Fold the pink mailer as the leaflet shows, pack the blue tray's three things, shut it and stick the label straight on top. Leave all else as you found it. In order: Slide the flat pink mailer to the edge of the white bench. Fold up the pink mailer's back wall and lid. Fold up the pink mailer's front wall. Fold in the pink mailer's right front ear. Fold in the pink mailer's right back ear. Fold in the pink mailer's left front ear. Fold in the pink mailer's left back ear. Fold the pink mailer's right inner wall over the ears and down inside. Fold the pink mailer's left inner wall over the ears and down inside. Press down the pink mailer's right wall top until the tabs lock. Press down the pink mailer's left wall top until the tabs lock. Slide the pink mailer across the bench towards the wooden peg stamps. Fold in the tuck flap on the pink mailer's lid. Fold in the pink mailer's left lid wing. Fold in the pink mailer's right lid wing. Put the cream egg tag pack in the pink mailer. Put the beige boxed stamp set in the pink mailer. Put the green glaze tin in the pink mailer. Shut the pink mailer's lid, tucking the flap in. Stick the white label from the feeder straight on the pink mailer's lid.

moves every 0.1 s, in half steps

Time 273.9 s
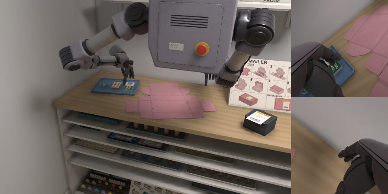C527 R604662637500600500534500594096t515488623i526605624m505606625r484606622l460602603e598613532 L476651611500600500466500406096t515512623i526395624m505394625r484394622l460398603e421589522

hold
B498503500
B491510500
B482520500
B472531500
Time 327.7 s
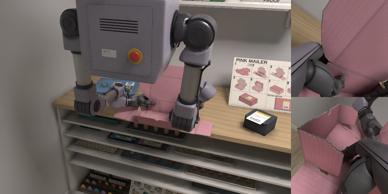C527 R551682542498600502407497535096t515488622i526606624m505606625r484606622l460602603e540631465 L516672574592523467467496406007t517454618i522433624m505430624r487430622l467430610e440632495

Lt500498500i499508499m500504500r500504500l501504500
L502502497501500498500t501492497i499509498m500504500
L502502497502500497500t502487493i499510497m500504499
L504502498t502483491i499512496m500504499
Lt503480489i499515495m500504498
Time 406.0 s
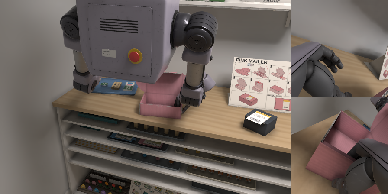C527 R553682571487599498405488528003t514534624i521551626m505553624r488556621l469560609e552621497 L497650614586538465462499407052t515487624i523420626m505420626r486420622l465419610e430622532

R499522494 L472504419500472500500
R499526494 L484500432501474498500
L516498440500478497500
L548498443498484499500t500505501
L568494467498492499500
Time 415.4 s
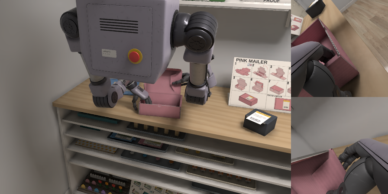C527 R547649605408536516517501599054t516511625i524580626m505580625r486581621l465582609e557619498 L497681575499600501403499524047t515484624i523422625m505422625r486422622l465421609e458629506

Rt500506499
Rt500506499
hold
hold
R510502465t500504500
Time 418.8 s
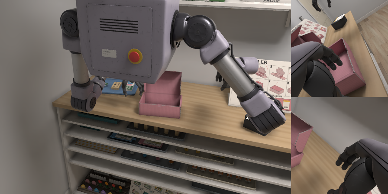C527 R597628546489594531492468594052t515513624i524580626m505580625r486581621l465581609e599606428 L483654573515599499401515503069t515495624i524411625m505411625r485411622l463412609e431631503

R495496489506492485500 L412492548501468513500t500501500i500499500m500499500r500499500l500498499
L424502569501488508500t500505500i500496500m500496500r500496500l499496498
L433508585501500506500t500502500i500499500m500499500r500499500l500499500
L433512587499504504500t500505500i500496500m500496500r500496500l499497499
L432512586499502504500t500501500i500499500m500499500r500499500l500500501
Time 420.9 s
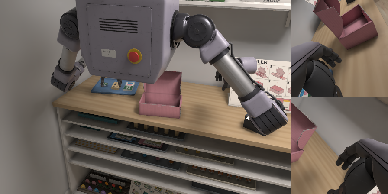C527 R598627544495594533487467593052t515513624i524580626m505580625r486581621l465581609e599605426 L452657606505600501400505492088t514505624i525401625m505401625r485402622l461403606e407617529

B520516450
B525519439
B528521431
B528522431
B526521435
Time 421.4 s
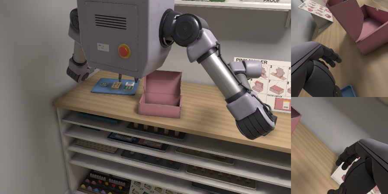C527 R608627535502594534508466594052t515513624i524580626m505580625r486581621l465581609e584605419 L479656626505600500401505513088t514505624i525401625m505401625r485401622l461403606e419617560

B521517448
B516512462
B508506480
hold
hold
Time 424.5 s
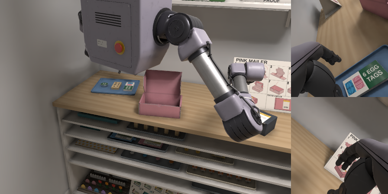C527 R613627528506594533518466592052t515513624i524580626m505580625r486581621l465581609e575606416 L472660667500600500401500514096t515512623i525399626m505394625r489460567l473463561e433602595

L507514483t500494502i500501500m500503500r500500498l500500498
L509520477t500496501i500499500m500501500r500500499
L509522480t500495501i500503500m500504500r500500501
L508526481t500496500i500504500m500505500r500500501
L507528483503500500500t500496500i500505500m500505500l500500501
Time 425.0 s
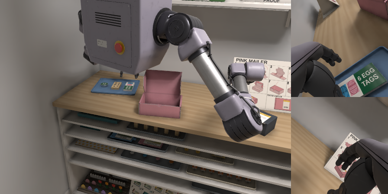C527 R613627529506594533518466592052t515513624i524580626m505580625r486581621l465581609e575606416 L475665662500600500401500514090t515505625i525401626m505399625r489460566l473463559e431606592

L506528485t500496500i500504500m500505500
L505528489t500496500i500504500m500505500
L504530491t500497500i500504500m500505500
L503532495i500501500m500501500
L501534496t500494500i500503500m500503500r500500498l500499498
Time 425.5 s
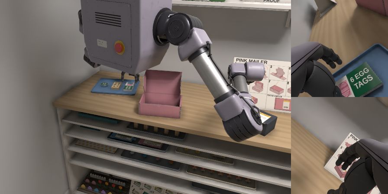C527 R613627528506594533518466592052t515513624i524580626m505580625r486581621l465581609e575606416 L476673659500600501401500514078t515500625i525407626m505406625r489460566l473463560e433609589

L501534498t499500500i500499500m500501500r500500499l500499500
L500536500t500496500i500502500m500503500l500500499
L500536500t500502500i500499500m500501500r500500501l500500501
L500524500
hold
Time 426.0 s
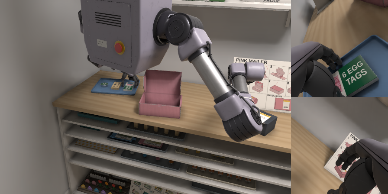C527 R612627529506594533518466592052t515513624i524580626m505580625r486581621l465581609e575606416 L476681659500600501401500514074t515498625i525408626m505409625r489460566l473462559e437608590

Lm500498500
Lt500499500i500501500m500502500
Lt500496500i500504500m500505500
Lt500492500i499507500m500508500
Lt500490500i499510500m500510500
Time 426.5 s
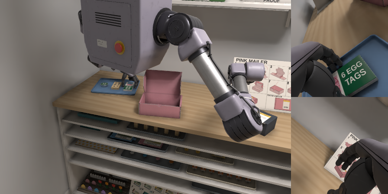C527 R613627528506594533518466592052t515513624i524580626m505580625r486581621l465581609e575606416 L476681659500600501401500514064t515493625i524413626m505416625r489460566l473462560e437609590

Lt500490500i499511500m500505500
Lt500497500i500504500m500505500
Lt500503500i500504500m500500501
Lt500498500i500501500m500502500
Lt500492499i500503499m500503499r500500498l500500498
Lt501487499i500504500m500505499r500500497
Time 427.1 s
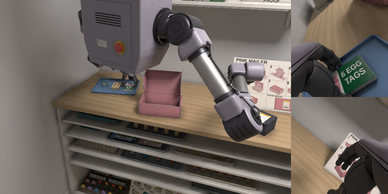C527 R613627528506594533518466592052t515513624i524580626m505580625r486581621l465581609e575606416 L476681659500600501401500514055t515490625i524420626m505420625r489460566l473462559e437609590

Lm500505499l500500497
Lt501488499i499507500m500508499r500500497
Lr500500497l500500498
Li499507499l500500498
Lr500500497l500500498
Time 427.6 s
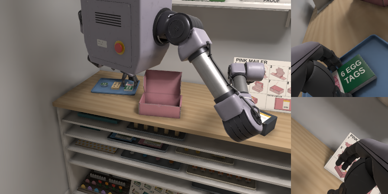C527 R613627528506594533518466592052t515513624i524580626m505580625r486581621l465581609e575606416 L476681659500600501401500514052t515488624i523421626m505421625r489460561l473462555e437609590

hold
Lr500499497l500499498
hold
L499498502
Lr500499498l500499498
hold
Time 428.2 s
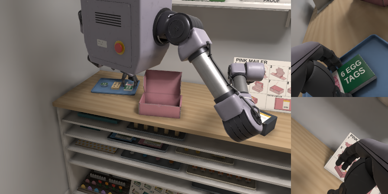C527 R613627528506594533518466592052t515513624i524580626m505580625r486581621l465581609e575606416 L476681659500600501401500514052t515488624i523421626m505421625r488459557l473461553e437608590

hold
L500480500
L500456500497498500500
L500420500
L500400497
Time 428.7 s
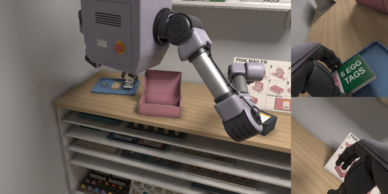C527 R613627528505594533518466592052t515513624i524580626m505580625r486581621l465581609e575605416 L476672659500600500401500513052t515488624i523421626m505421625r488458556l472460551e433609589

L497414483500492500500
L494444464500482500500
L489478429498462499500
L486492399498444499500
L483498385498432499500
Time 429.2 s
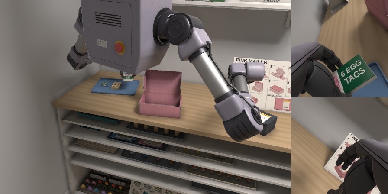C527 R613627529505594533518466592052t515513624i524580626m505580625r486581621l465581609e575605416 L473659646499600500401499488052t515488624i523421626m505421625r488458556l472460551e408608577

L490496390500428497500
L493492402500426497500
L494494412500426497500
L490494424500426497500
L485496431500426500500
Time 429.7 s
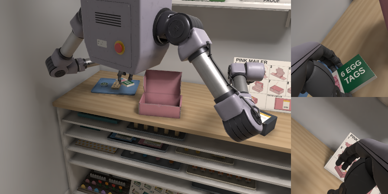C527 R612627528505594533518467592052t515513624i524580626m505580625r486581621l465581609e575605416 L471658622501600500428500431052t515488624i523421626m505421625r488458556l472460551e393610550

L482496438499426502500
L481498440499424502500
L478498445500426500500
L471498448499426502500
L465498453499426502500
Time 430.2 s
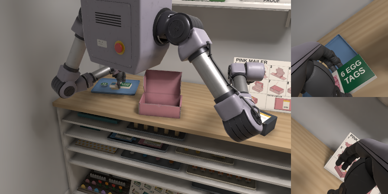C527 R613627528506594533518467592052t515513624i524580626m505580625r486581621l465581609e575606416 L465656607501600501484501401052t515488624i523421626m505421625r488458556l472460551e411623519

L461500458499426502500
L456500459497428500500
L451500463497428500500
L466500476499452502500
L485502490498478503500
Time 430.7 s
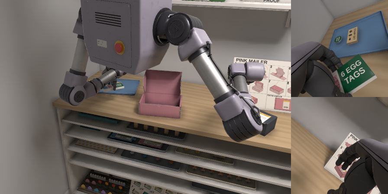C527 R612627528506594533518466592052t515513624i524580626m505580625r486581621l465581609e575606416 L454655598501600501541501409052t515488624i523421626m505421625r488458556l472460551e422624506

hold
hold
hold
hold
hold
L500502500
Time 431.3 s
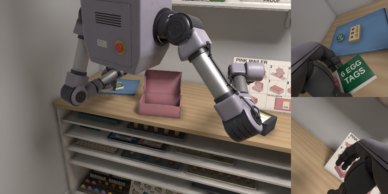C527 R613627528506594533518466592052t515513624i524580626m505580625r486581621l465581609e575606416 L454655598500600500543500410052t515488624i523421626m505421625r488458556l472460551e423625506

hold
L500502500
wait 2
B499500498
B495501491
B488503479
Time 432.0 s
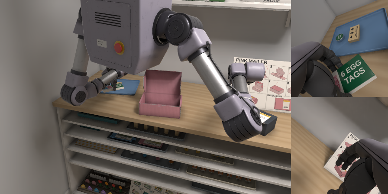C527 R613627527506594533519466592052t515513624i524580626m505580625r486581621l465581609e574606415 L454656598500600500542500409052t515488624i523421626m505421625r488458556l472460551e423625506

L500500497 B481506467
B475508456
B470510446
B465512436
B461513430
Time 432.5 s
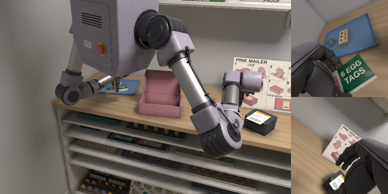C527 R605627498511594532534466588052t515513624i524580626m505580625r486581621l465581609e549605394 L461656593500600500527500404052t515488624i523421626m505421625r488458556l472460551e415625509

B458515423
B456516420
B455517417
B455516418
B456515419
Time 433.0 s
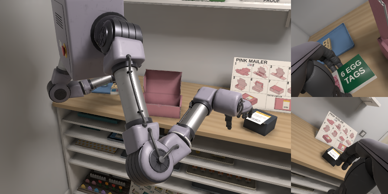C527 R581627452520594527557466575052t515513624i524580626m505580625r486581621l465581609e498605368 L470656585500600500498500400052t515488624i523421626m505421625r488458556l472460551e403625516

B457515422
B460514427
B465512436
L503500502500500497500 B469510443
L502500501 B474509452
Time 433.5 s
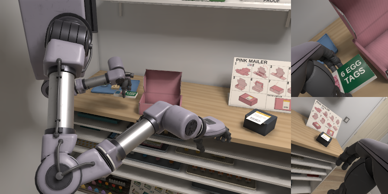C527 R551627419526594522574466558052t515513624i524580626m505580625r486581621l465581609e450605358 L476656575500600500474500403052t515488624i523421626m505421625r488458556l472460551e393625526

B480507464
B486504475
B493501488
hold
hold
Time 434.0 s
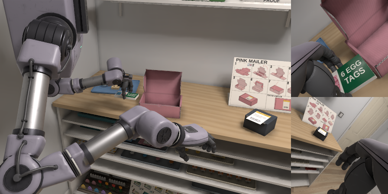C527 R540627411527594519578466552052t515513624i524580626m505580625r486581621l465581609e434605358 L477656572501600500466500406052t515488624i523421626m505421625r488458556l472460551e391624529

hold
hold
L543500494500502500500
L589500489500504500500
L621498485500504500500
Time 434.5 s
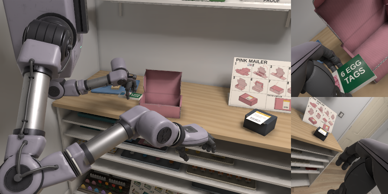C527 R540627411527594519578467552052t515513624i524580626m505580625r486581621l465581609e434606358 L486656571501600500465500406052t515488624i523421626m505421625r488458556l472460551e400628527

L614500488
L612500487500504500500
L602500487500504500500
L565498492
L527500497
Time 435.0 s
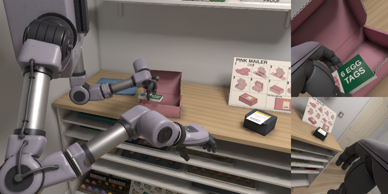C527 R540627411528594519578466552052t515513624i524580626m505580625r486581621l465581609e434606358 L512656568500600500463500407052t515488624i523421626m505421625r488458556l472460551e427631522

hold
hold
hold
hold
L499498502
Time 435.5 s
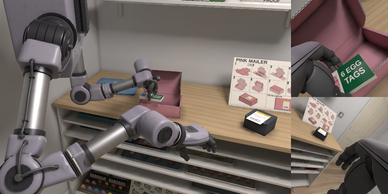C527 R540627411527594519578466552052t515513624i524580626m505580625r486581621l465581609e434606358 L512656568500600500463500407052t515488624i523421626m505421625r488458556l472460551e427631522

hold
hold
hold
L528504527500484500500
L553510553500470500500
L562514561502468501500
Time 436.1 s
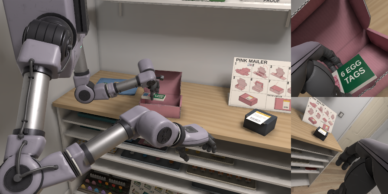C527 R540627411527594519578466552052t515513624i524580626m505580625r486581621l465581609e434605358 L517657573500600500472500404052t515488624i523421626m505421625r488458556l472460551e434631528

L543526547502478501500
L521558529500490500500
L509584521
L504590512
L502578504
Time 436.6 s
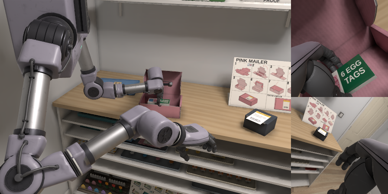C527 R540627411527594519578466552052t515513624i524580626m505580625r486581621l465581609e434606358 L523672581499600500482500402052t515488624i523421626m505421625r488458556l472460551e440630535

L500558500
L498538499500500500500t500491499i500504499m500505499r500499500
L498518499t500497500i500501500m500502500
Lt500501500i500499500m500499500r500501500
Lr500501500
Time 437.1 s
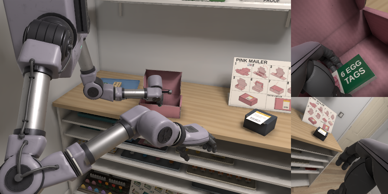C527 R540627411527594519578466552052t515513624i524580626m505580625r486581621l465581609e434606358 L523681581500600500482500402055t515490624i523420625m505420626r488457556l472460551e439630535

Li500499500m500499500
Lt500501500i500499500m500499500
Lt500503500i500497500m500497500
Lt500506500i501493500m500492500r500501503l500501502
Lt500505500m500493500r500501505l500501504
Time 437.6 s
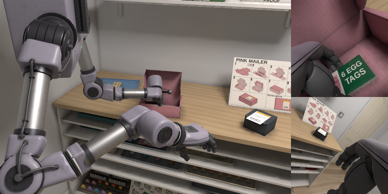C527 R540627411527594519578466552052t515513624i524580626m505580625r486581621l465581609e434606358 L523681581500600500482500402062t515493624i524416626m505416626r488459556l472461552e439630535

Lt500501500m500496500r500501508l500501505
Li500499500r500501506l500501505
Lr500500505l500501504
hold
hold
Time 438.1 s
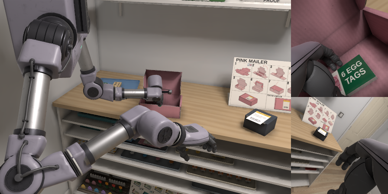C527 R540627411527594519578466552052t515513624i524580626m505580625r486581621l465581609e434606358 L523681581500600500482500402067t515494624i524412625m505412626r489460565l473462559e439630535

L500452500r500500501l500500501
L500404497
L500390490
L489406477500502500500
L466434454500518500500
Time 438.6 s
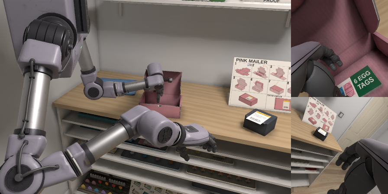C527 R540627411527594519578466552052t515513624i524580626m505580625r486581621l465581609e434606358 L522661579500600500482500402067t515494624i524412625m505412626r489460566l473462560e440630534

L443462438500534500500
L423484446499530502500
L410492468500518500500
L389496497
L366498513
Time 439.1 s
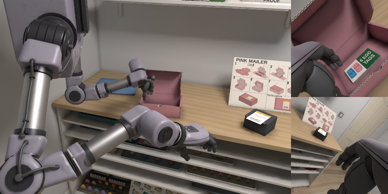C527 R540627411527594519578466552052t515513624i524580626m505580625r486581621l465581609e434605358 L502656569501600500463501407067t515494624i524412625m505412626r489460566l473462560e417631523

L369498522499498502500
L391500526499492502500t500501500i500499500m500499500
L441504539500476500500
L480506559500458500500t500502500i500498500m500498500
L496506585500442500500t500501500
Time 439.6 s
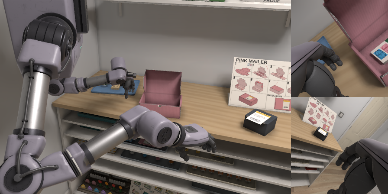C527 R540627411527594519578467552052t515513624i524580626m505580625r486581621l465581609e434605358 L480656578501600500478500402069t515495624i524411626m505411626r489460566l473462560e395626538

L488506604499434502500t500501500
L476506610499434502500t500501500
L471504610502438501500i500499500m500499500
L469502610502438501500t500501500
L467502609502440501500t500501500i500499500
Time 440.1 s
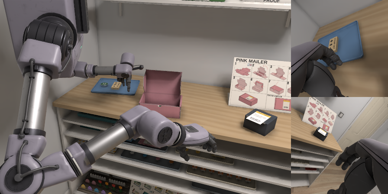C527 R540627411527594520578466552052t515513624i524580626m505580625r486581621l465581609e434605358 L474658605501600500533500406072t515496624i524410626m505410626r489460566l473462560e400615576

L465502608500440500500i500499500
L465504605500440500500t500501500i500499500m500499500
L462502605500438500500t500501500
L462502605499438502500t500502500i500499500m500498500
L462502603499436502500t500501500
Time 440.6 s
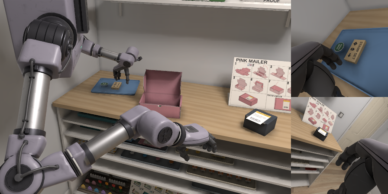C527 R540627411527594520578466552052t515513624i524580626m505580625r486581621l465581609e434605358 L465659633500600500577500436074t515498625i525409626m505409626r489460566l473462560e406589603

L460504604500434500500i500499500
L459504603500432500500
L459504596500434500500
L474504558500458500500
L489504519502484501500
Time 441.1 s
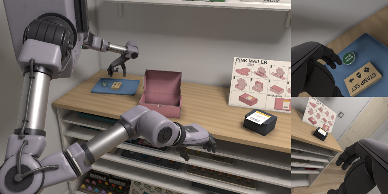C527 R540627411527594519578466552052t515513624i524580626m505580625r486581621l465581609e434605358 L456659657501600499599499486076t515498625i525408626m505408626r489460566l473462560e418589605

L497502500
hold
hold
hold
hold
L501500498
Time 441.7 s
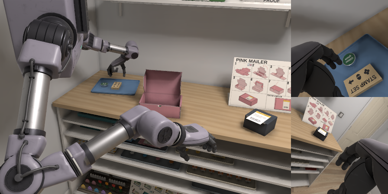C527 R540627411527594519578466552052t515513624i524580626m505580625r486581621l465581609e434606358 L456660657500600500599500486076t515498625i525408626m505408626r489460566l473462560e418589605

hold
hold
hold
L489542522500498500500
L478582541t501496500i500502500m500502499r500500499l500500499
L479596529497498500500t500499500i500501500m500501500r500501500l500501500
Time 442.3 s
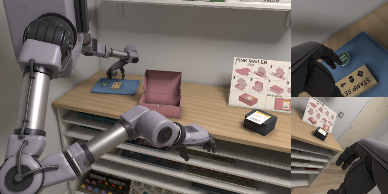C527 R540627411527594519578466552052t515513624i524580626m505580625r486581621l465581609e434606358 L453670661500600499599500487073t515497625i525409626m505409625r489460566l473462559e424596600

L488574516t500498500m500501500l500501500
L496556509t500501500i500501500m500501500l500500501
L499542502l500499500
L500524500r500499500
hold
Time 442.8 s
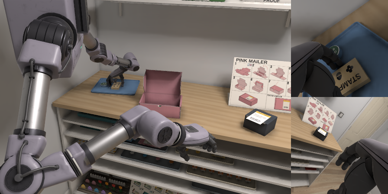C527 R540627411527594519578466552052t515513624i524580626m505580625r486581621l465581609e434606358 L452681663500600499599500487072t515497625i524410626m505410625r489460566l473462559e437603594

hold
Lt500499500i500501500m500502500
Lt500496500i500505500m500505500
Lt500492500i499508500m500508500
Lt500490500i499510500m500510500
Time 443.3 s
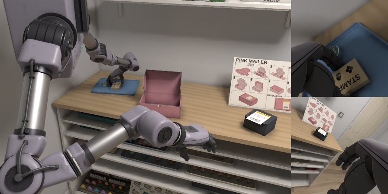C527 R540627411527594519578466552052t515513624i524580626m505580625r486581621l465581609e434606358 L452681663500600500599500487061t515492625i524416626m505416625r489460566l473462559e437603594

Lt500489500i499510500m500511500
Lt500491500i500505500m500505500
Lt500502500i500504500m500504500
Lt500498500i500501500m500501500
Lt501493499i500504499m500504499r500500497l500500498
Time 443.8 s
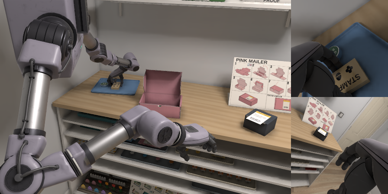C527 R540627411527594519578466552052t515513624i524580626m505580625r486581621l465581609e434606358 L452681663500600500599500487050t515488625i523423626m505423625r489460566l473462559e437603594

Lt501488498i500504499
Lm500504499r500500497l500500497
Lt501488499i499507500m500507499r500500497
Lt500489499l500500498
Lr500500497l500500498
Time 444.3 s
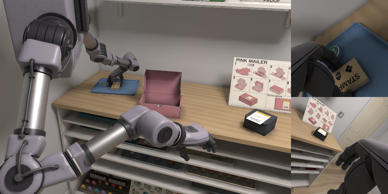C527 R540627411527594519578466552052t515513624i524580626m505580625r486581621l465581609e434606358 L452681663500600500599500487048t515486624i523423626m505423625r489460561l473462556e437603594

Lt500488499r500500497l500500498
L503498500
L503480500r500499497l500499498
L502456501
L498420503503502500500
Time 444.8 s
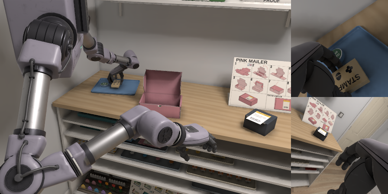C527 R540627411527594519578466552052t515513624i524580626m505580625r486581621l465581609e434605358 L452675663500600500599500487048t514486624i523424626m505423626r488459557l473461553e433602596

L500396500t502487499r500499499l500499498
L507410490500512500500
L520444475497526500500
L541476446497552500500
L557492420497574500500
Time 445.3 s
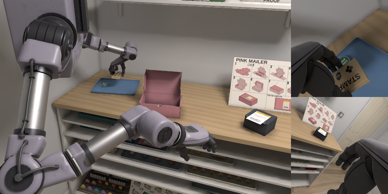C527 R540627411527594519578466552052t515513624i524580626m505580625r486581621l465581609e434605358 L458659656500600501592500462048t515486625i523424626m505423626r488458556l472460551e415587606

L561496403497580500500
L556496400498574499500
L550496398498568499500
L545498395498564499500
L541498394498558499500
